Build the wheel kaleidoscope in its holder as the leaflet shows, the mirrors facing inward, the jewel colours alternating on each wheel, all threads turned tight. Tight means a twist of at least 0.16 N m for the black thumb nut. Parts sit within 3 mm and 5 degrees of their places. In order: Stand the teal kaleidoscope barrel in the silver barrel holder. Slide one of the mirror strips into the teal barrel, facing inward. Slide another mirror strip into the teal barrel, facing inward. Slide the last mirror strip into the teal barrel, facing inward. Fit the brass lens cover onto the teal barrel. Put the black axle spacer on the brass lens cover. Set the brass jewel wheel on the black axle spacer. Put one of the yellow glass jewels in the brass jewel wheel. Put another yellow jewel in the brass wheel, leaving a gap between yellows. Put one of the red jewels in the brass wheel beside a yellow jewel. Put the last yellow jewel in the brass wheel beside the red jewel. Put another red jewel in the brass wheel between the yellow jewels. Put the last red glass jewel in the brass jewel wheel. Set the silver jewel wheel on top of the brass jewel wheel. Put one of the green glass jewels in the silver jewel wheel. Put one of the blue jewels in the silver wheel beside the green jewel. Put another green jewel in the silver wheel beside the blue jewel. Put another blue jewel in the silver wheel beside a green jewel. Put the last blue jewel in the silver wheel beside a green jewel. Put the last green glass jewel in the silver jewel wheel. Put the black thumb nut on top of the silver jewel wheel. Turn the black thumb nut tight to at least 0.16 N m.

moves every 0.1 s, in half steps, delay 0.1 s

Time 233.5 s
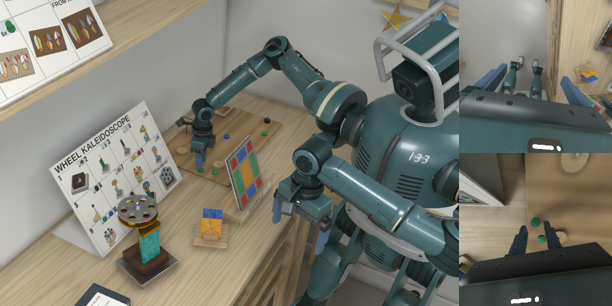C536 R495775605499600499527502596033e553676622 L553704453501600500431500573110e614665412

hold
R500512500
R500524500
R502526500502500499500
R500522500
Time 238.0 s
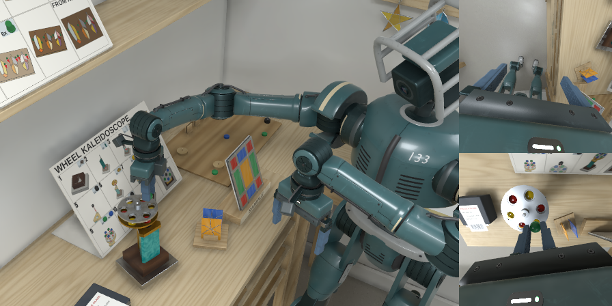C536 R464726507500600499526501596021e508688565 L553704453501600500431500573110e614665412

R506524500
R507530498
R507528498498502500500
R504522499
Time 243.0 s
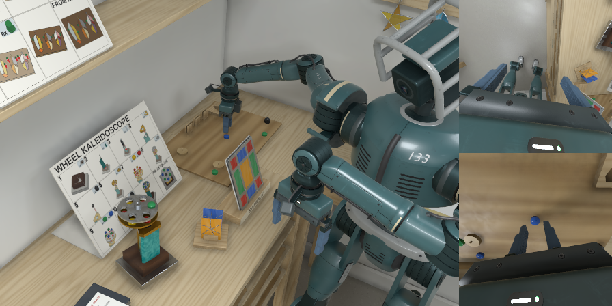C536 R519775658499600498527502596033e582692628 L553704453501600500431500573110e614665412

hold
hold
hold
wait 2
R500514498
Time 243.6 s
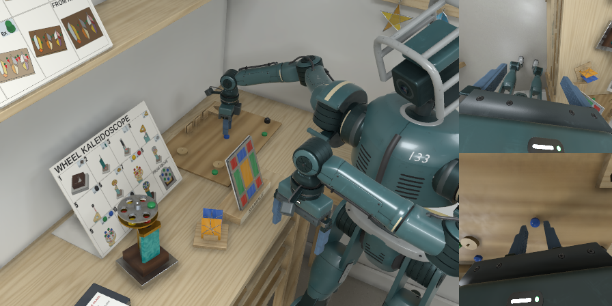C536 R519776658499600499528502596033e581693628 L553704453501600500431500573110e614665412

R500526498
R500526500
R500522500
R500514500
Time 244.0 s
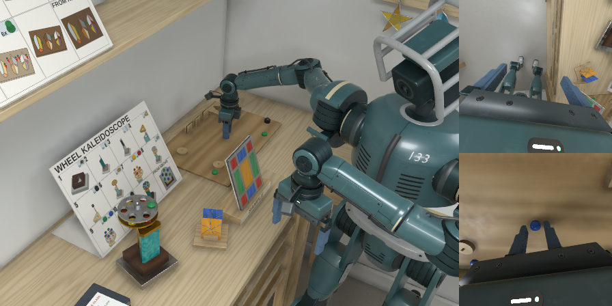C536 R519781657499600498528502596033e580695628 L553704453501600500431500573110e614665412

R500508500
hold
hold
R500500500498500500484
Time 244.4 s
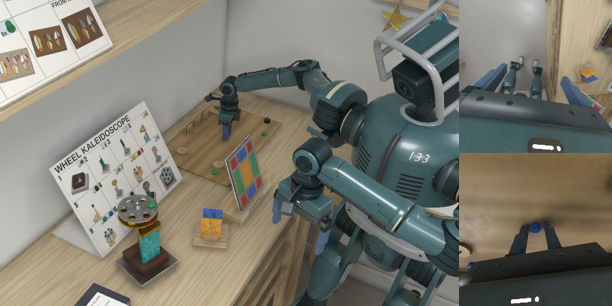C536 R519783657499600499528502596033e580696627 L553704453501600500431500573110e614665412

hold
hold
hold
hold
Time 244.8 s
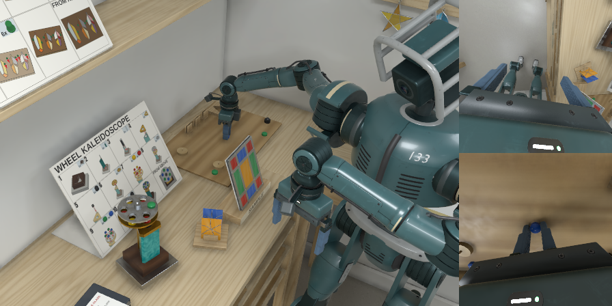C536 R519783657499600498528502596021e579697627 L553704453501600500431500573110e614665412

hold
R500500500500500500494
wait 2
R500484500
R500464500
R500434498
R498410493
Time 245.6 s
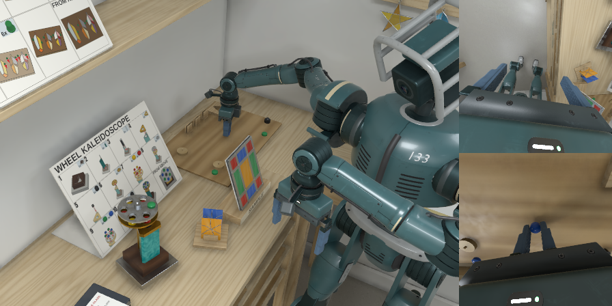C536 R519777657499600498528502596021e580694628 L553704453501600500431501573110e614665412

R488404472
R477412445
R465434417
R459454401500500500500
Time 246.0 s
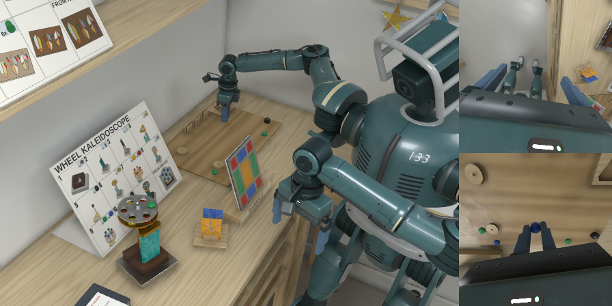C536 R515757649499600498527502596021e584684629 L553704453501600500431501573110e614665412

R456464394
R457464392e467492498
R457464392
R456466394
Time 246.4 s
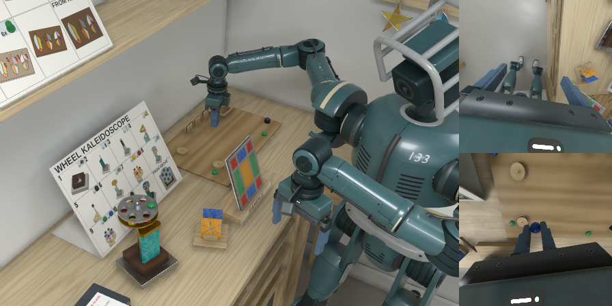C536 R505748626499600498527502596021e580679629 L553704453501600500431501573110e614665412

R456466394
R457464392
R456464394e435506486
R456466394
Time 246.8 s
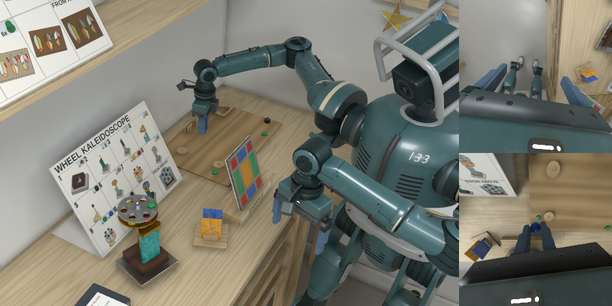C536 R496740603500600499527501596021e568677627 L553704453501600500431501573110e614665412

R456464394
R458464395
R456464394
R456466394
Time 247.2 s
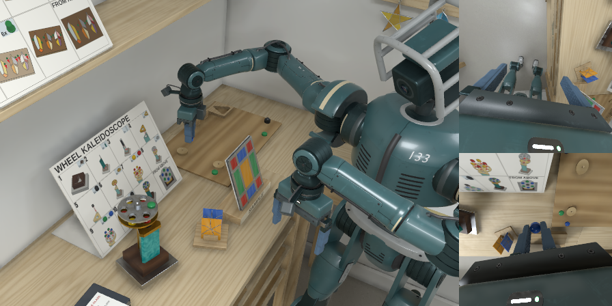C536 R486732579500600498527501596021e551678621 L553704453501600500431501573110e614664412

R456470394
R456474394
R455480392
R455488390
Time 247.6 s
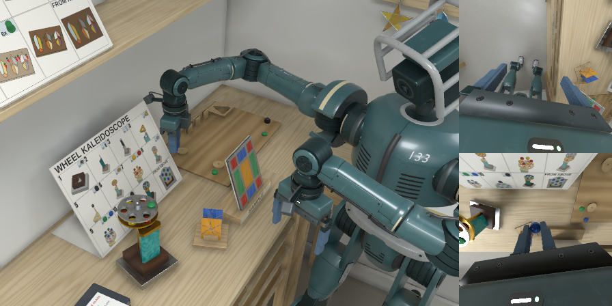C536 R476725556500600498527501596021e532681608 L553704453501600500431501573110e614664412

R453494389
R454498387
R457500392
R459500399
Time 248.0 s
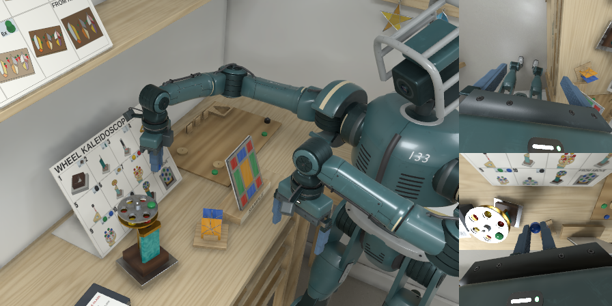C536 R465724531501600499527501596021e516684588 L553704453501600500431501573110e614664412

R465500417
R473502434e480494433
R483508461
R492512484
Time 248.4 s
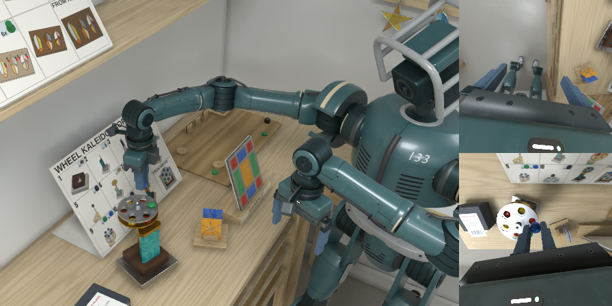C536 R459724514501600499527501596021e509685569 L553704453501600500431501573110e614665412

hold
R500504500
hold
hold
hold
